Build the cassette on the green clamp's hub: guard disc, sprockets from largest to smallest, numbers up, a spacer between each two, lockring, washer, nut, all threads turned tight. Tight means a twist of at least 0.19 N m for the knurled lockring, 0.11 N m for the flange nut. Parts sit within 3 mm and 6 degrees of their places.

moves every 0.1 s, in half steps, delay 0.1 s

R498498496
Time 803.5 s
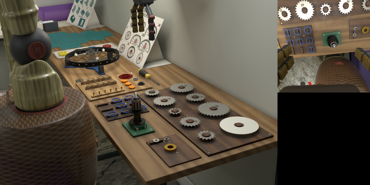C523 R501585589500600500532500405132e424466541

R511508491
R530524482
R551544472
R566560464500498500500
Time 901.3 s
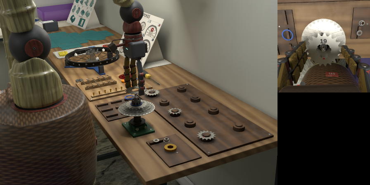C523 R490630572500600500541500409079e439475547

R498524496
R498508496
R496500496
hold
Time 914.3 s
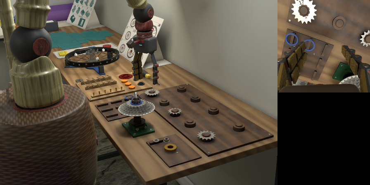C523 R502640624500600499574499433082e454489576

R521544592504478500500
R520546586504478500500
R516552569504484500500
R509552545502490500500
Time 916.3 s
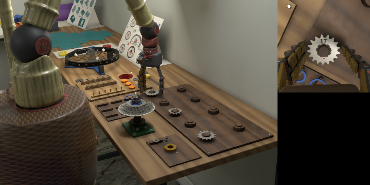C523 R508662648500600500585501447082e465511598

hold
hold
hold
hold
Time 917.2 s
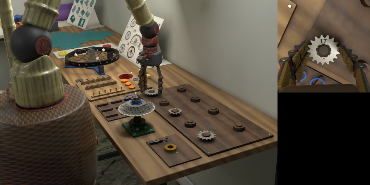C523 R508661647499600500585501447071e465510597

R485436439500516500500
R480438418500520502500
R479444404498522502500
R478446400498524500500
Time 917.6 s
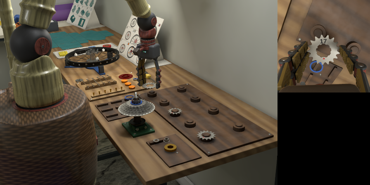C523 R504648634500600501578501437071e458496583

R476446400498524500500
R476444400498522502500
R476444400496522502500
R476446400496522500500
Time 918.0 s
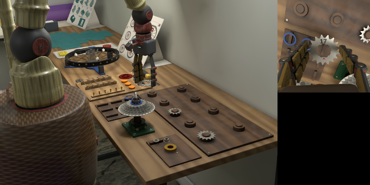C523 R500638616500600501568501426071e453487572

R476448400498522500500
R476450398498524500500
R476458394498524502500
R475470392496522502500
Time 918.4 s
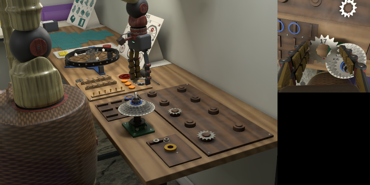C523 R495627593501600501553501415071e440476553

R476492400496518500500
R480514418498514500500
R487536443498508500500
R495550472
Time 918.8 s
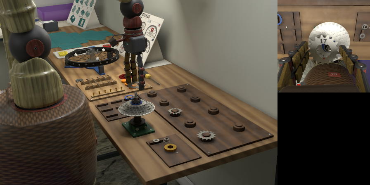C523 R490627574500600501542501409071e437474546

R497548492
R498534498
R498516496
hold
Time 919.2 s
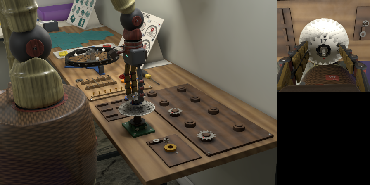C523 R490636572500600500542500409071e443478549

hold
R500496498
hold
R500500500
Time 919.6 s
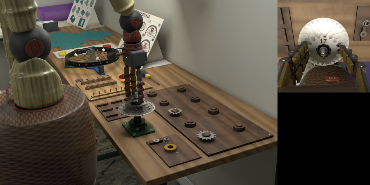C523 R490637572500600500542500409071e443478549

R500504498
R500504498
R500502498
hold
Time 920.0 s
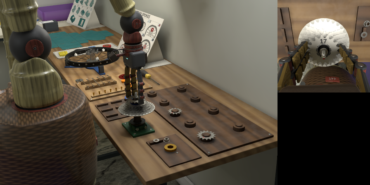C523 R490638572500600500542500409071e444478549

hold
R500500498
R500504498
R500508498
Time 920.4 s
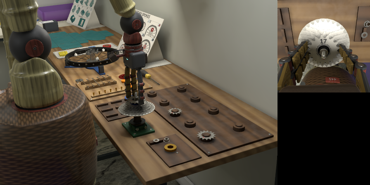C523 R490639572500600500542500409071e445479550

R500510498
R498506498
hold
hold
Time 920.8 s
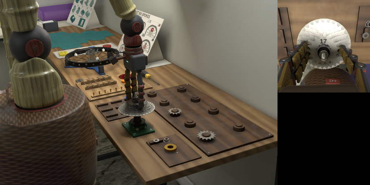C523 R490640572500600500541500409071e446480551

R500498498500500500510
hold
hold
hold
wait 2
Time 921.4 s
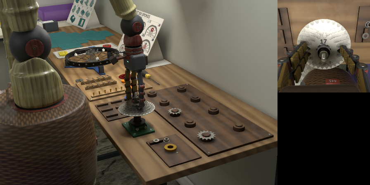C523 R491640572500600500541500409079e446480551

hold
hold
R498488496
R498468498
R500450498
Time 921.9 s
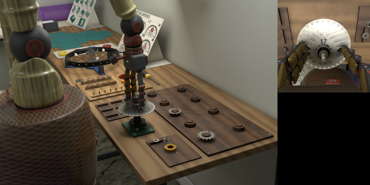C523 R490640572500600500541500409081e446479550

R500440498
R496442519500496500469
R493450557500488500500
R488470590500482502500
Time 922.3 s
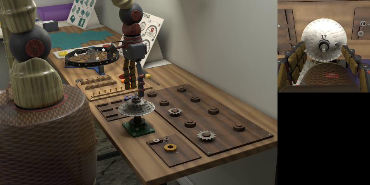C523 R490628575501600500543500410081e436474547

R486492606500480502500
R485514610502480502500
R484528609502480502500
R484540603502480500500
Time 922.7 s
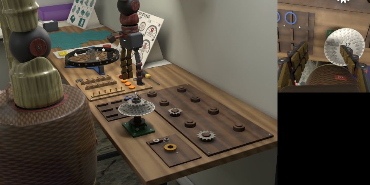C523 R488626594500600499554499416070e438475555

R485552598504480500500
R485558596504480502500
R485560596504480502500
R487560596504480500500
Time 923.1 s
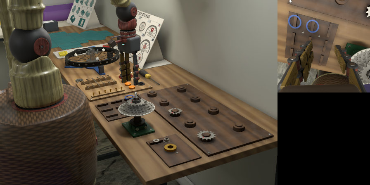C523 R485638618500600499567499426050e446486575

R485560594504480500500
R488562584502482500500
R489564566502488500500
R492556539504492500500
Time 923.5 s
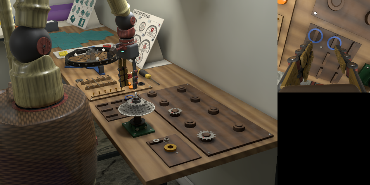C523 R483649636500600499575499434050e448495588

R496542515
R498524500
hold
hold
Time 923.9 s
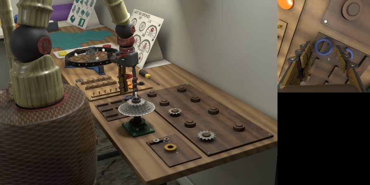C523 R482659641500600500578500437050e451502595

R500498498
hold
R500502498
R498510498
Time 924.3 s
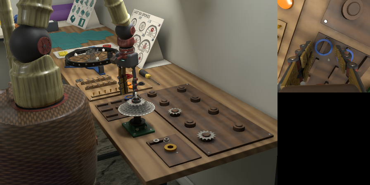C523 R482660641500600500578500437050e451502595

R498516496
R498516498
R500510498
hold
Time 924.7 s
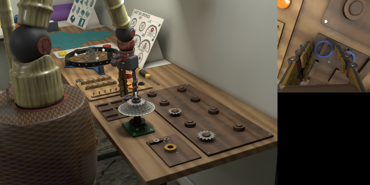C523 R482663641500600500578500437050e452505597

hold
R498496498500500500488
hold
R500496498
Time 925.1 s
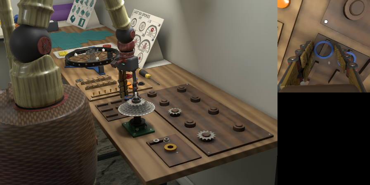C523 R482664641500600500578500437050e452505597

hold
hold
hold
R498494498
R498484498500500500494
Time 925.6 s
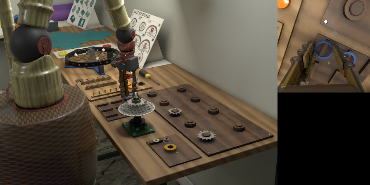C523 R482664641500600500578500437043e452505597

R499468494500502500500
R501450478500506500500
R503438459500512500500
R507434435500516500500
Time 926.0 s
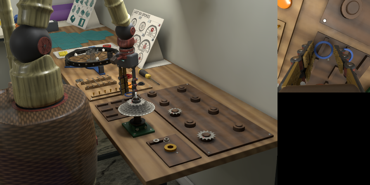C523 R482657639500600500576500435043e450498591

R509438418500516500500
R512440410498518500500
R512442410498518500500
R510442410498518500500
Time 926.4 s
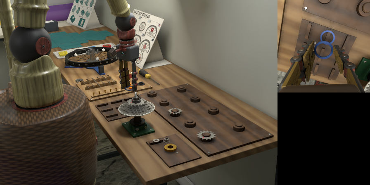C523 R484646624500600501568501427043e448489579

R510442410498518500500
R510440410498518500500
R512442408496518500500
R511446406496518500500
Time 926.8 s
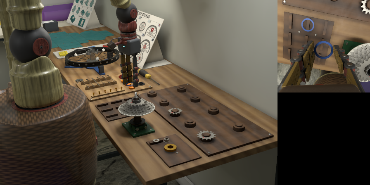C523 R486634606500600502558501418043e442480563

R513452404498518500500
R513464400498518500500
R510480398498516500500
R510506412496514500500
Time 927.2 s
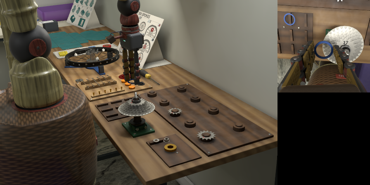C523 R489624584500600502545502411043e434473547

R506528433496510500500
R504542461
R500546486
R500540496
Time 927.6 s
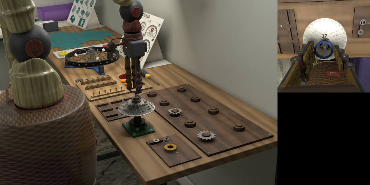C523 R490630572499600500540501408043e440476547

R498526498
R498510496
hold
hold
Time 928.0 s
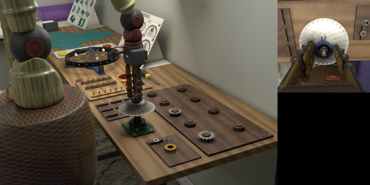C523 R490636572500600500540500408043e442477548

hold
hold
R500502500
R500506498
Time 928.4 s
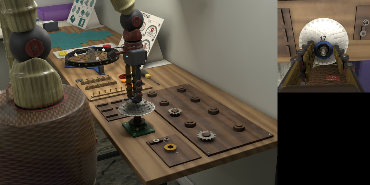C523 R490636572500600500540500408043e442477548

R500506498
hold
hold
hold
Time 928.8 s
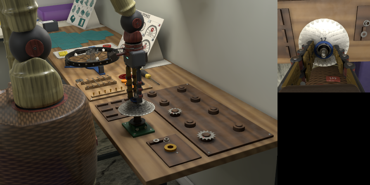C523 R490637572500600500540500408043e444478549

R498502498
R500508498
R500508498
hold
hold
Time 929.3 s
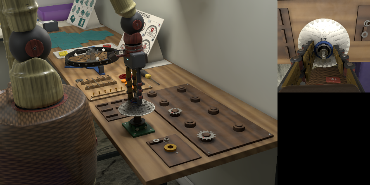C523 R490639572500600500540500408043e445479550

R500498498500500500510
hold
hold
hold
hold
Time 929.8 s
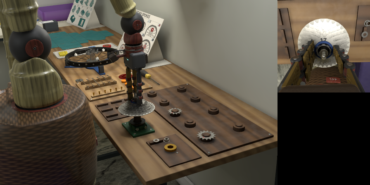C523 R490639572499600500540500408044e445479550

hold
hold
R498484496
R498466496
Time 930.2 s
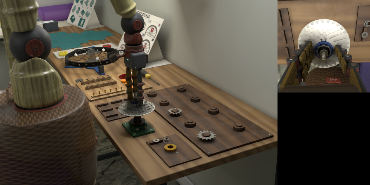C523 R491638572499600500540500408053e445479550

R498448498
R500442496500500500521
R526448483500492500500
R561458467500484500500
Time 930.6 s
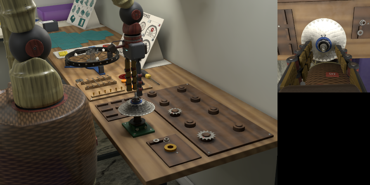C523 R491628572500600500541500409053e438475546

R587480454500478500500
R597504449500478500500
R595526447500478500500
R593538449498476498500
